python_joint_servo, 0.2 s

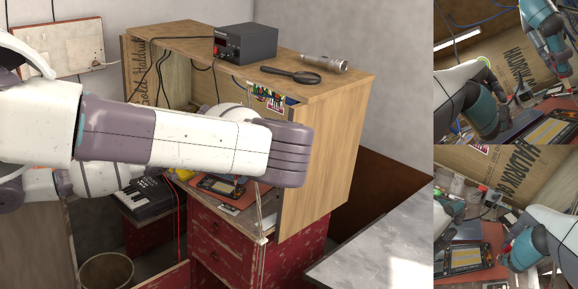R joints 92 29 -102 98 31 -72 101, 745 -20 863, 7 4 -100, 97 -24 5, 0, tips 22 44 153, 25 70 155, 9 56 79. L joints 25 15 -20 92 -18 -12 43, 793 100 829, 71 -25 -65, -67 5 -74, 0, tips 24 -45 133, 27 -72 135, 9 -54 93. Torso joints 524. Base. Camera -74 -853 1592, 58 66 -47, 76 -65 3
right.servo_j([1.598, 0.507, -1.787, 1.714, 0.549, -1.264, 1.764])
right.gripper.move(0.000)
right.move_thumb(0.022, 0.044, 0.153)
right.move_index(0.025, 0.070, 0.155)
right.move_middle(0.009, 0.056, 0.079)
left.servo_j([0.438, 0.257, -0.347, 1.606, -0.320, -0.201, 0.742])
left.gripper.move(0.000)
left.move_thumb(0.024, -0.045, 0.133)
left.move_index(0.027, -0.072, 0.135)
left.move_middle(0.009, -0.054, 0.093)
torso.move(0.524)
base.move(0.000, 0.000, 0.000)

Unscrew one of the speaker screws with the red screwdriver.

right.servo_j([1.543, 0.375, -1.714, 1.604, 0.604, -1.642, 2.089])
right.move_thumb(0.024, 0.057, 0.149)
right.move_index(0.026, 0.056, 0.150)
left.servo_j([0.437, 0.256, -0.346, 1.605, -0.320, -0.198, 0.742])
left.move_index(0.027, -0.072, 0.136)
left.move_middle(0.008, -0.054, 0.092)
